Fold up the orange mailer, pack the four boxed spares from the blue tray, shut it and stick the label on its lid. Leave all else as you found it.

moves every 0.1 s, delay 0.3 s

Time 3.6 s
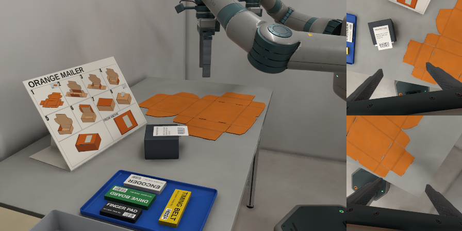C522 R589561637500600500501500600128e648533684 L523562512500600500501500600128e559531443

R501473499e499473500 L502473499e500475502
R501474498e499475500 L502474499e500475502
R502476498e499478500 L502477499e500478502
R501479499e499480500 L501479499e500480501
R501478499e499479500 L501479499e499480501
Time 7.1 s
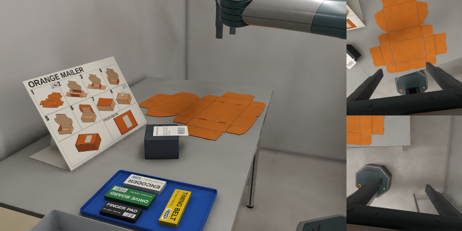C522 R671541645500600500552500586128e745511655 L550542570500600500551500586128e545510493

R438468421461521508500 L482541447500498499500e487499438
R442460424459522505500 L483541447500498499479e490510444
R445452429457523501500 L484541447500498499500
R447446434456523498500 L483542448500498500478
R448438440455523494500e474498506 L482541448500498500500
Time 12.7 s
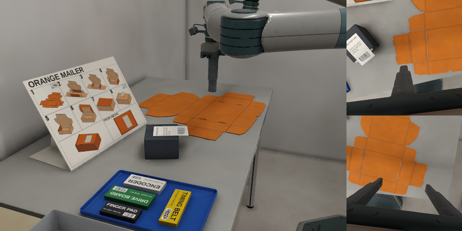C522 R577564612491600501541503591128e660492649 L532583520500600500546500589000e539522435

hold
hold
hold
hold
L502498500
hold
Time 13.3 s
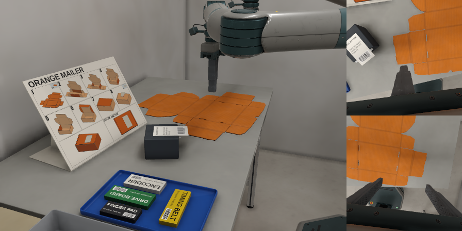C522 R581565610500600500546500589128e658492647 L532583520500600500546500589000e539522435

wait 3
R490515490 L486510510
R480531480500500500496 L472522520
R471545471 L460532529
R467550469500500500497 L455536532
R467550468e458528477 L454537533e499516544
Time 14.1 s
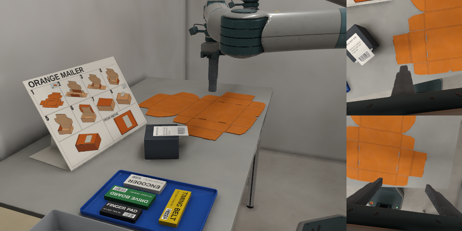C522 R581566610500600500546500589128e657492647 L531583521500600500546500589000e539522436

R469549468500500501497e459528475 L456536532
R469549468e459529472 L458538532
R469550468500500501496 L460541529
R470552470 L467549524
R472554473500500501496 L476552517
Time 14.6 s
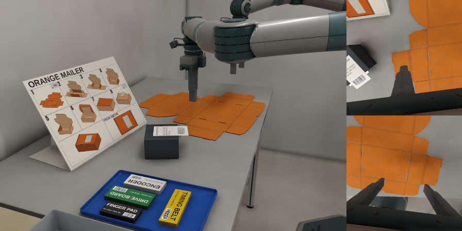C522 R569584599501600500546499589118e640503639 L515596532501600500546500589000e538528452

R479558478 L487540510
R485557484e480537478 L495522505
R493542491e487528485
R497523496
hold
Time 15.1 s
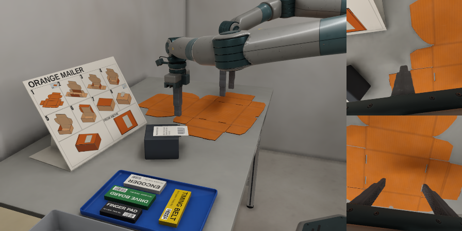C522 R556607586501600500546499589110e626517627 L501616542501600500546500589000e540538467

L501499500
R501499500
hold
hold
hold
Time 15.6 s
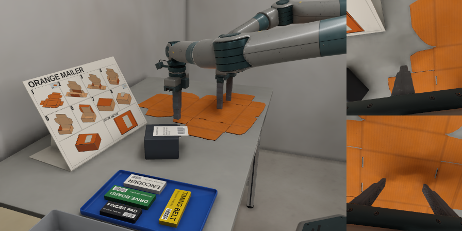C522 R554619584501600500546500589110e623523624 L500618543500600500546500589000e540539468

hold
R501498501
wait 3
R503507501 L502505503
R504515502 L503512505500501500500
R504521503 L503517506
R502521502 L503517504
R501518501 L502514502
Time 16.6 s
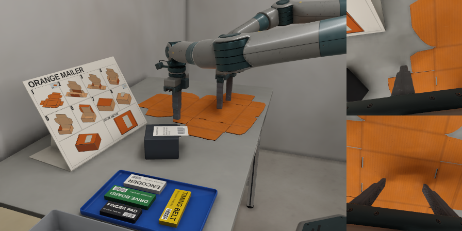C522 R553619584500600500546500589110e623523624 L500619543500600500546500589000e540539468

R501514500 L502510501
L502506502
R502510500 L502504503
L503502506
L504500507
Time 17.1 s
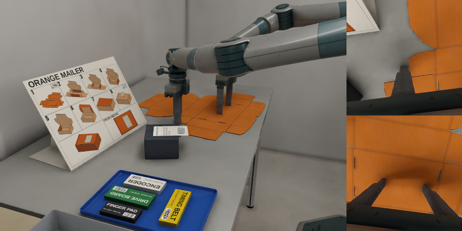C522 R554625585500600500546500589110e624528624 L501625544500600500546500589000e541542470

L504499507
R502510500500500500500
L502495504502500499500
L503491504505500498500
L503485505508500496500e497495487
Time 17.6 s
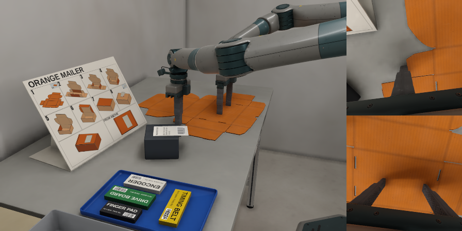C522 R554625585500600500546500589110e624528624 L502626546500600500546501589000e542543472

L504482506512500494500e495496484
L505479508515500492500
L506478510518500490500
L507479512519501489500
L509482514520501489500
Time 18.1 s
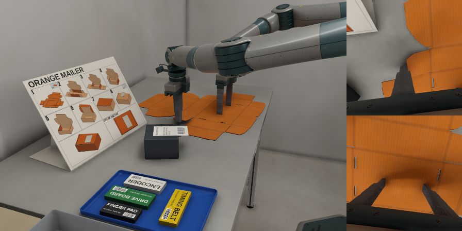C522 R554625585500600500546500589110e624528624 L502622546504600508546491588000e541542469

L511484518520500489500
L513485523519500490500
L516487529517500491500
L517488533514500493500
L519490535508500496500
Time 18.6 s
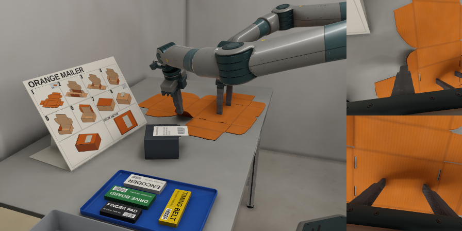C522 R554625585500600500546500589110e624528624 L504614550517593533543463582000e540544459

L520494536501500499500e502498525
L520501537495500503500
L519508535490500506500
L517515532486500508500
L515520527483500509500
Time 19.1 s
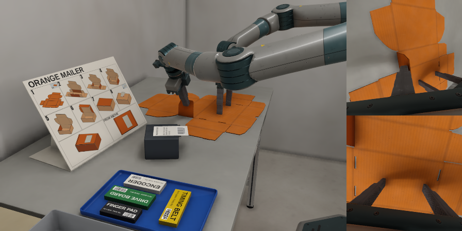C522 R554625585500600500546500589110e624528624 L510611562524586545540449576000e541548461

L511523521482500509500
L508523515483500509500
L505521510485500508500
L503518506488500507500
L502513503492500505500
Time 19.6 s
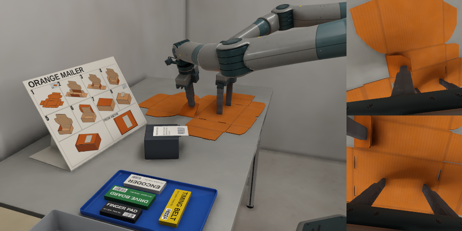C522 R554625585500600500546500589110e624528624 L517618575514596526544471585000e544545480

L501504500
L498487495504500499500
L495471490509500495500e488491471
L489463479510500495500
L485463470507500496500
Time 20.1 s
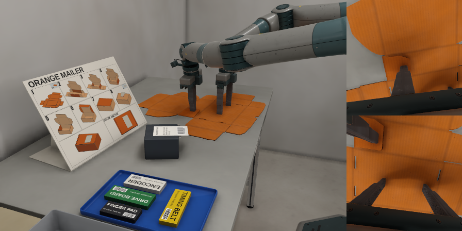C522 R554625585500600500546500589110e624528624 L518623577507599513546486588000e547544492

L480472462
L479482456
L485495452496500502500
L496504450491500504500e494494468
L515509451490500505500e494495466
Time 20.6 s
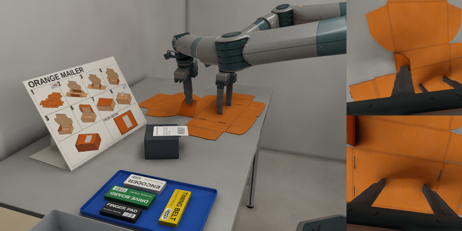C522 R554625585500600500546500589110e624528624 L513610567511597523545475586000e542540477

L532510453491500504500
L543509455493500503500
L549509456494500502500
L550509456494500502500
L551510456494500502500e502503464
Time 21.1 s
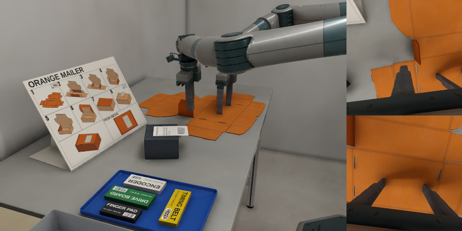C522 R554625585500600500546500589110e624528624 L516612548506599513546486588000e539538461

L551510457494500502500e502500468
L551509457495500502500
L551509457495500501500
L549508459495500501500
L535506471
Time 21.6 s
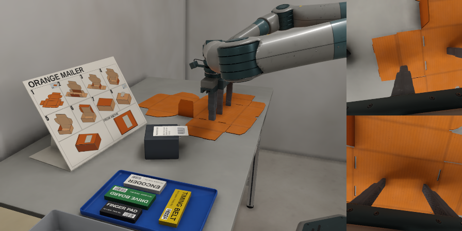C522 R554625585500600500546500589110e624528624 L536616530501600506546494589000e539539444

L520503484
hold
L503501499
hold
L501500501499500500500
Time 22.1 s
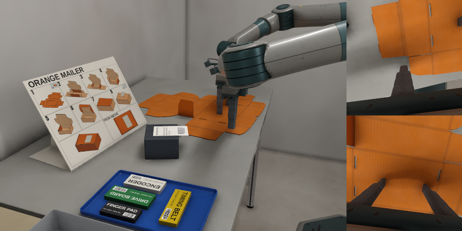C522 R554625585500600500546500589110e624529624 L551618518499600501546499589000e541540434

hold
hold
hold
hold
hold
L499500501
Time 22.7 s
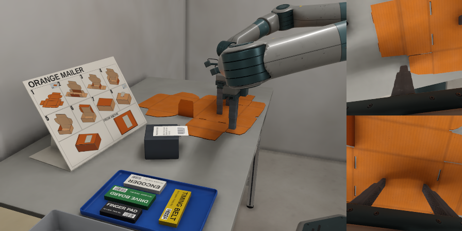C522 R554625585500600500546500589110e624528624 L551618517500600500546500589000e541540434

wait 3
L501500501
hold
hold
L501507501
L501514501
L501518502
L500517502
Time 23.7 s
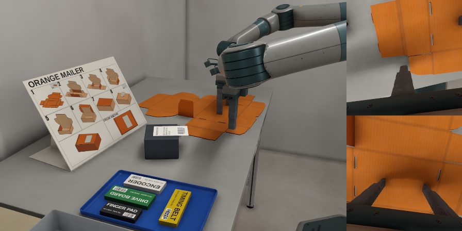C522 R554625585500600500546500589110e624528624 L551619518500600500546500589000e541540434

L500515502
L501512501
L501508502
L502503503
L503502506
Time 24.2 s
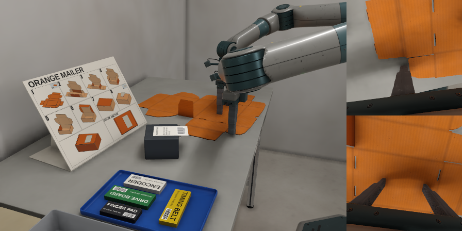C522 R554625585500600500546500589110e624528624 L551625518500600500546500589000e541543435

L504502508
L505502509
L504501507
L503497506503500499500
L503493505505500498500
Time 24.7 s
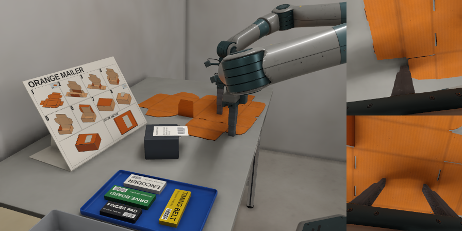C522 R554625585500600500546500589110e624529624 L552626518500600500546501589000e541544436

L503487505508500496500e501493483
L504482506512501494500
R501500501 L500501500499500501500
hold
hold
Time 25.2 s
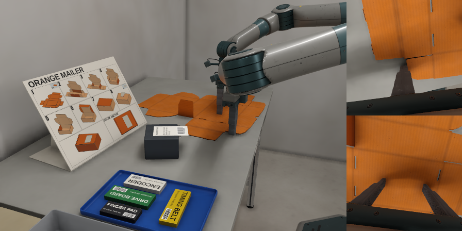C522 R554625584500600500546500589110e624528624 L552625520501600503546497589000e542544435

hold
hold
R502502500 L501500498
R502505500 L501502498499500500500
R502508500 L501503498498500500500
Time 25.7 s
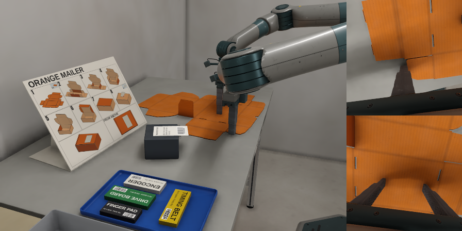C522 R554625585500600500546500589110e624528624 L552625520501600502546498589000e541544436

R502510500 L502503499498500501500
R502511500 L503502502
L504501505
L503500506
hold
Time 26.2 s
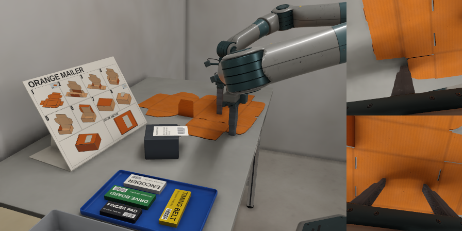C522 R554625585500600500546500589110e624529624 L552626519501600501546499589000e541544436

L502496504502500499500
L502492504504500498500
L502486504508500496500
L503482505512500494500
L504479507515500492500
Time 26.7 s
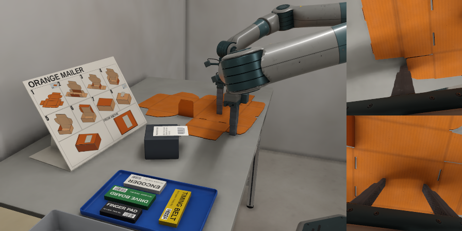C522 R554625585500600500546500589110e624529624 L553626520500600500546501589000e541544438

L505479509518500490500
L506480511519500490500
L507482514520500490500
L510483518520500490500
L512485523519500490500
